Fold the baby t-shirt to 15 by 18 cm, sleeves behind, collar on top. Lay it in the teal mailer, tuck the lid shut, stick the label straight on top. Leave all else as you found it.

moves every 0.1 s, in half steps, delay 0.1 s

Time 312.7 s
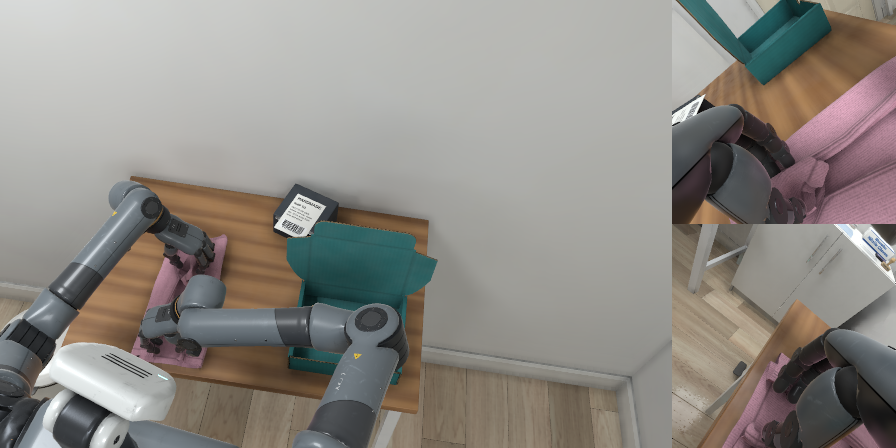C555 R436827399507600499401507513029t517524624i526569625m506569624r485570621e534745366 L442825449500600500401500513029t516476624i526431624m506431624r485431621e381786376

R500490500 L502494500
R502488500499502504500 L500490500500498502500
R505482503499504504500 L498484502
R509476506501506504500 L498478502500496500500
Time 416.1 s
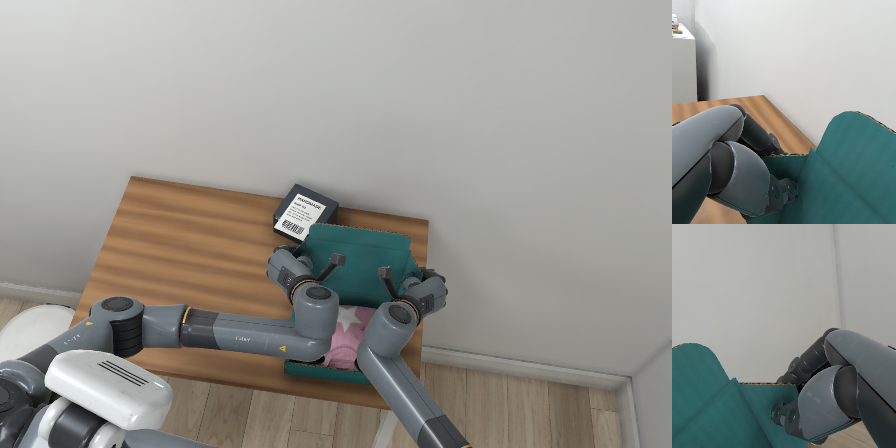C555 R559788423487564575599500517000t517543622i524555625m506561624r486564621e573759299 L503787434532564570591501458000t516458622i524446625m506440623r486435620e424772382

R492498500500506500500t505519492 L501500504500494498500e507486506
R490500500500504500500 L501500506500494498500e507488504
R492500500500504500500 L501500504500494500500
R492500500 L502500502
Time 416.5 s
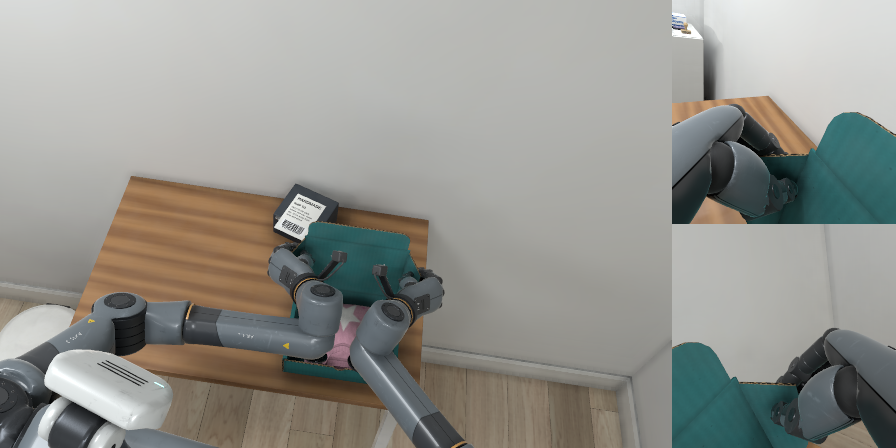C555 R558788423490565576599500514000t517543622i524555625m506561624r486563620e573760300 L503786435530564571592500461000t516458622i524446625m506440623r486435620e425770383

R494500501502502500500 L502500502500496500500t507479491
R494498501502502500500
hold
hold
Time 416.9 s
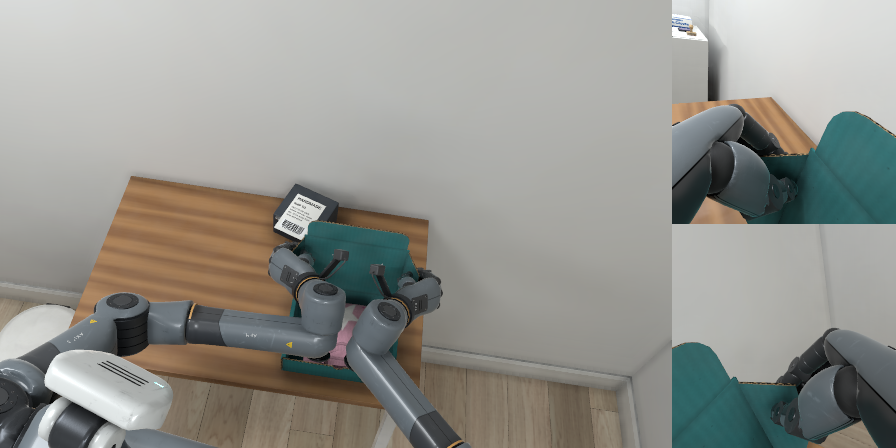C555 R558788423491564576599500512000t517543622i524555625m506561624r486563620e572761301 L503787435528564571593501463000t516457622i524445625m506440623r486435620e426769382

R496500499
hold
R495498497t503510497i499490496m500497499r500498499 L501500496502500498500t504490496i499510496m500502499r500502499
R489496494504496501500t500499500i500499500m500499500r500500501 L498498489511502494500t500501500i500501500m500501500r500501500e491518494
R490496492510494502500i500501500m500501500r500501500 L497496487518506492500i500499500m500499500r500499500e484530488
R493498492512492503500t500498500i500501500m500502500r500502500 L497496487525508489500t500502500i500499500m500499500r500499500e479534485
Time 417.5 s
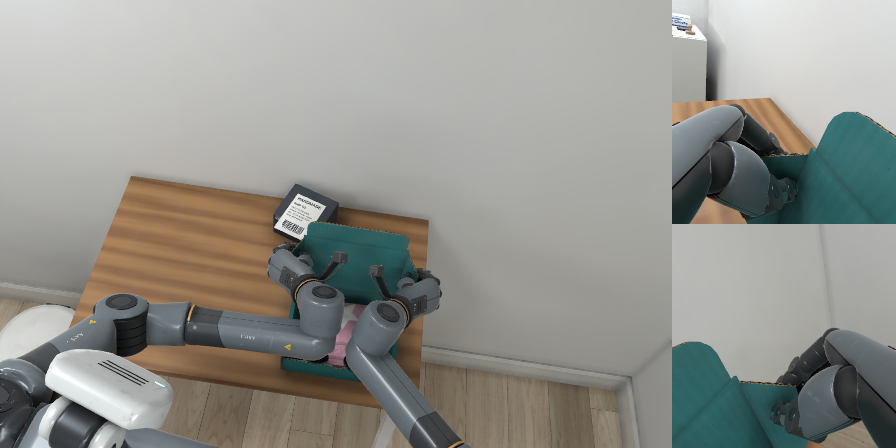C555 R557787422490563577599500513000t517542623i524557626m506561624r486564621e572761298 L502786434530559574593500462001t516459623i524444625m506439623r486434621e424773381

R495500495514490503500t500498500i500501499m500502499r500503499e496512472 L499498487529508488500t500502500i500499500m500498500r500498500e476532487
R497502495514490503500t500497500i500501499m500502499r500503500 L499502485530508486500t500503500i500498500m500498500r500498500e476538480
R497502495516492503500t500490501i501510500m500507500r499506500e490522469 L499502485530510484500t501511501i501489500m500492500r499494500e477552466
R497500493516492503500t500489501i501508499m500508501r499508500e488526469 L499502485530510484500t501514501i501489499m500491500r499493500e480560451
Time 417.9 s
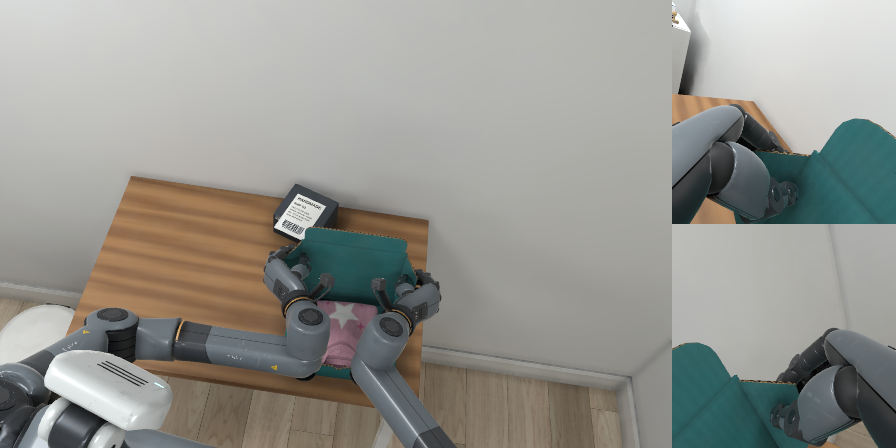C555 R556787421484555582598500520007t517540622i525560625m506565624r486568621e571763292 L502785432540540583590500456007t515461622i525440626m506435624r485430621e419782376

R497502493512492503500m500508501r499506500e488526471 L499502485530508486500t501511501i501492498m500492501r499493500e486560442
R497500493510492502500t500495500i500500499m500504500r500503500 L499502487525506487500t501504500m500499501r500499500e493556437
R495502495510494502500t500497500i500498500m500499500e488524481 L500504490519504488500m500503501r500503500e500550434
R495502495508496502500r500499500e485528482 L502504490516504491500t500499500i500501500m500505500r500505500e503540439
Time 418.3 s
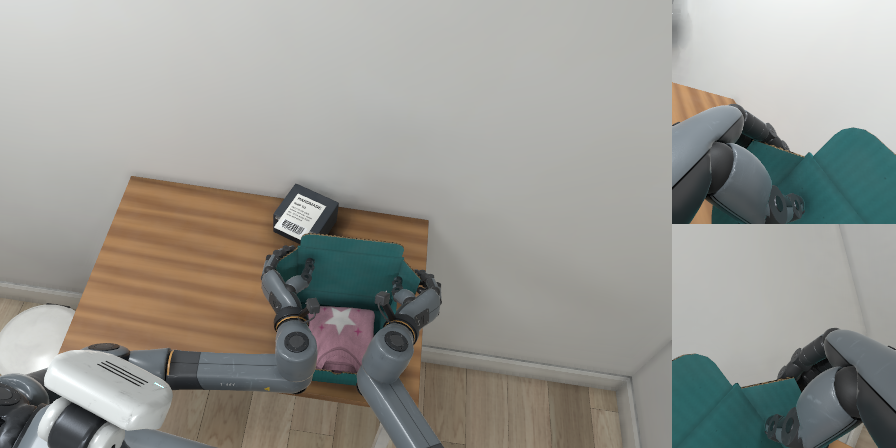C555 R555787420477547586597500525024t517530623i525567625m506574625r485577621e569768287 L502785429548519586587500451027t517473623i526430624m506428625r485424621e417794363

R495502497504496501500m500497500r500498500e486524487 L504504493511504494500i500502500m500505500r500505500e501526457
R492500498502496500500i500498500m500497500r500497500e490518492 L503504495505504497500i500503500m500504500e498510479
R492500500502496500500m500497500r500496500e491514494 L505504497502506498500i500504500m500504500r500504500
R490500500500496500500m500496499e491514494 L507504497i500504500
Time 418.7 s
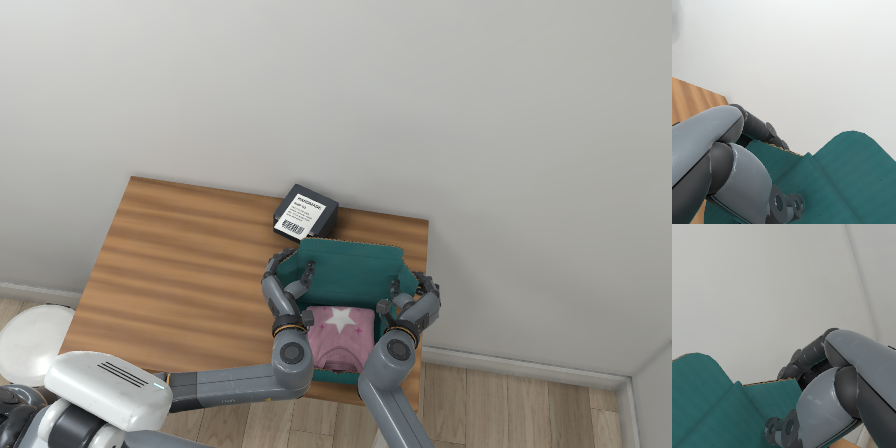C555 R554787419475544586596500528024t516528623i525566625m506572625r485577621e567772285 L503785427551512585586500448024t517472623i526431624m506432625r485427621e416797358

R492500498500496500500m500498500r500496500e491514494 L507502497500504500500i500504500r500503500
R494500499500494500500r500496500e492512492 L507502497500506500500i500499501
Rr500496500e493510494 Lt500496499i500499500m500502499
R498500500 L502502498t501492498i500502500m500503499r500502499
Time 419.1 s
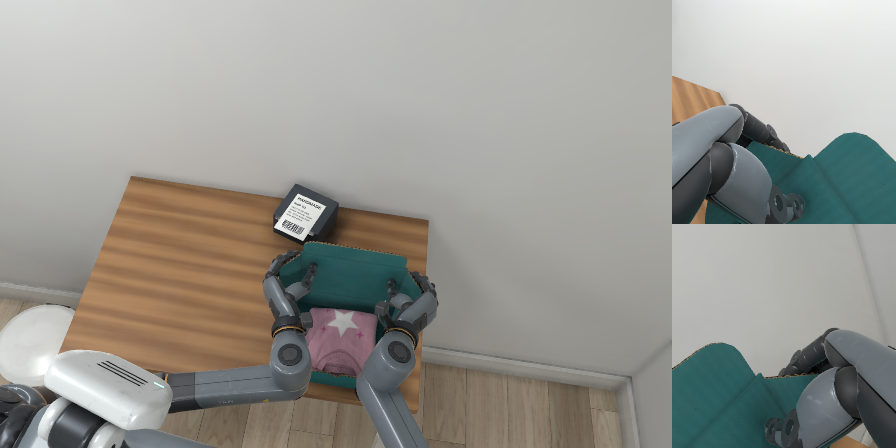C555 R553787419472544585595499532022t516528623i525565625m506569625r485575621e565774284 L504785427554512583584501445022t517472624i525434624m506435625r485430621e416797358

Rr500496499 Lt501493498i500502499
Rr500496499
Lt501497500r500501500
Rr500496499
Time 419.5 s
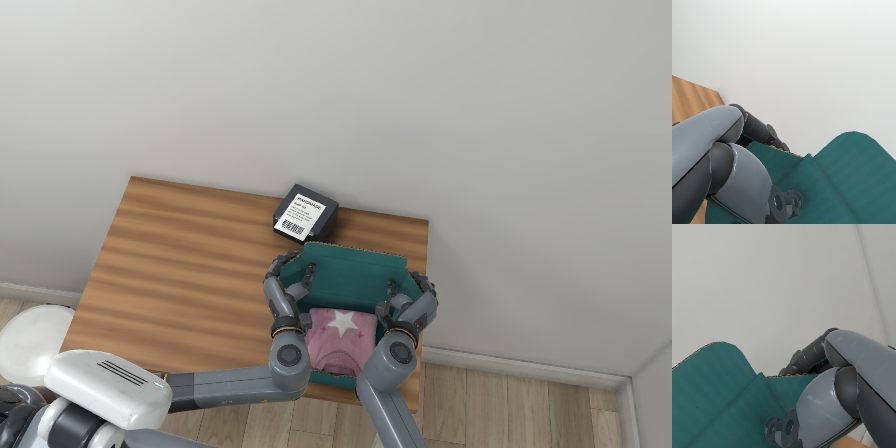C555 R553787418472544585595499532022t516528623i525565625m506569625r485574621e565775284 L504785427555512583583501445018t517469622i525434624m506435625r485430621e416797358

hold
hold
Lt500499499
R500500498t500496500i500504500m500504500r500500499 L500502500498500500500t501500500i500499501m500502499
R511500496500496502500t500490500i501510500m500510500r499507500 L488500499496502501500t500504500i500497501m500499499r500499500
